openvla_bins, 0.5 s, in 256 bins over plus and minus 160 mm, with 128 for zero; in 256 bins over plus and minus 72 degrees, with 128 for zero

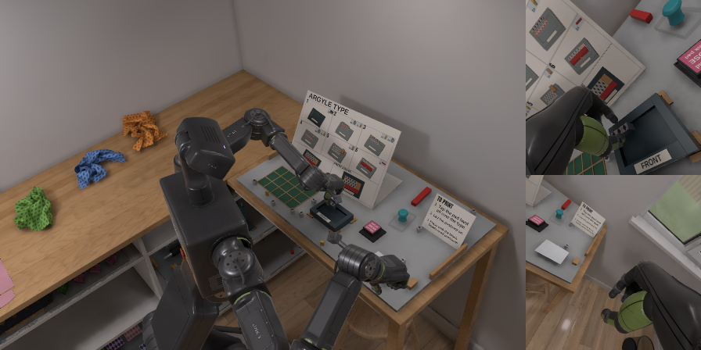R 300 275 1322, 10 73 68, 83 -44 34, 9, tips 15 30 125, 15 65 126, 7 43 74, -10 40 66, -22 39 60. L 244 87 1889, -1 62 78, -76 50 -41, 9, tips 15 -30 125, 15 -64 126, 7 -45 64, -10 -42 57, -22 -41 52. Base. Camera 1438, -11 -73 -67

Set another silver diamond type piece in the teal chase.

161 118 213 139 160 161 32 128 128 128 128 128 128 128 128 128 128 128 128 128 128 128 60 52 120 124 145 139 15 128 128 128 128 130 127 128 130 133 128 130 133 128 130 132 128 128 128
